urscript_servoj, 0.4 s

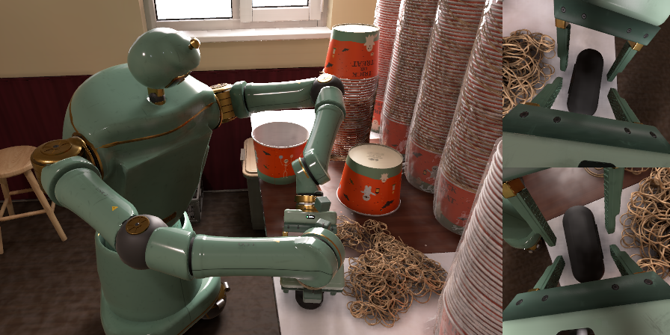R joints 110 7 -81 45 -107 109 57, 677 -14 20, -26 39 -88, 81 59 2, 85. L joints 130 30 -114 104 -110 40 17, 650 22 33, 37 -51 -77, -81 -59 0, 85. Torso joints 68. Camera 948 -479 632, -58 63 -52, 75 67 -2
servoj([1.9271, 0.1164, -1.4144, 0.7886, -1.8650, 1.9104, 0.9903]) # right
rq_move(58) # right
servoj([2.2709, 0.5310, -1.9815, 1.8203, -1.9112, 0.7030, 0.2955]) # left
rq_move(58) # left
set_torso([0.068])

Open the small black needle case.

servoj([1.9258, 0.1147, -1.4148, 0.7861, -1.8652, 1.9096, 0.9894]) # right
rq_move(132) # right
servoj([2.2700, 0.5335, -1.9817, 1.8206, -1.9098, 0.7025, 0.2928]) # left
rq_move(151) # left
